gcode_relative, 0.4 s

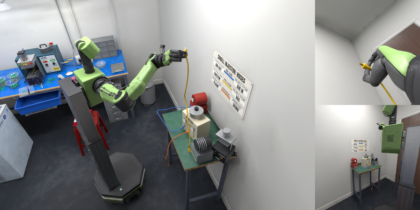R 361 -615 1675, 61 -79 6, -64 -45 62, 2, tips 18 33 107, 19 56 108, 6 45 63, -10 43 56. Base. Camera -265 -1254 2131, 42 63 -65, 79 -60 -7

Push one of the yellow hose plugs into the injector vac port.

G91 G1 X0.0 Y0.0 Z0.0 A0.0 B0.0 C0.0 S0.0
